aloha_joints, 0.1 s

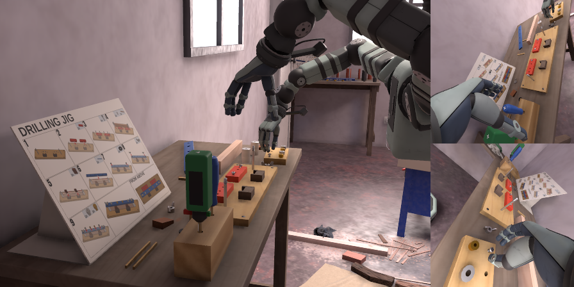R joints 129 62 29 96 27 -33 -112, 480 -325 55, 0 0 -100, 44 90 0, 27, tips 12 20 105, 20 59 105, 5 59 106, -8 34 55. L joints 166 73 50 114 76 -26 -74, 414 322 285, -1 0 -100, -86 51 1, 81, tips 13 10 103, 18 -89 104, 3 -89 105, -11 -90 102. Torso joints 714. Base. Camera 251 1181 432, 26 -94 -23, -96 -27 0
[2.901, 1.269, 0.880, 1.985, 1.325, -0.446, -1.300, 1.00, 0.013, 0.010, 0.103, 0.018, -0.089, 0.104, 0.003, -0.089, 0.105, -0.011, -0.090, 0.102, 2.248, 1.089, 0.504, 1.668, 0.478, -0.578, -1.947, 0.33, 0.012, 0.020, 0.105, 0.020, 0.059, 0.105, 0.005, 0.059, 0.106, -0.008, 0.034, 0.055, 0.714, 0.000, 0.000, 0.000]

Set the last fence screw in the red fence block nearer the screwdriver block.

[2.902, 1.270, 0.881, 1.986, 1.327, -0.446, -1.299, 1.00, 0.013, 0.010, 0.103, 0.018, -0.089, 0.104, 0.003, -0.089, 0.105, -0.011, -0.090, 0.102, 2.228, 1.086, 0.503, 1.663, 0.460, -0.576, -1.951, 0.33, 0.012, 0.020, 0.105, 0.020, 0.059, 0.106, 0.005, 0.059, 0.106, -0.008, 0.034, 0.055, 0.714, 0.000, 0.000, 0.000]
